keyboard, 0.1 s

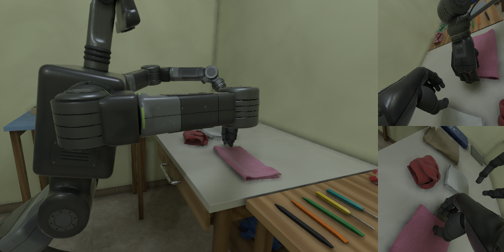R 181 303 866, 3 99 -12, -23 12 97, 31, tips 15 24 124, 21 70 125, 4 70 125, -12 70 121, -27 73 109. L 203 212 992, 7 100 -6, -82 9 57, 25, tips 15 -27 124, 21 -67 125, 4 -67 125, -12 -67 122, -28 -69 109. Base. Camera 1139, 1 26 96, 100 -4 0

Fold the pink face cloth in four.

R> a1 f4 w1 x1
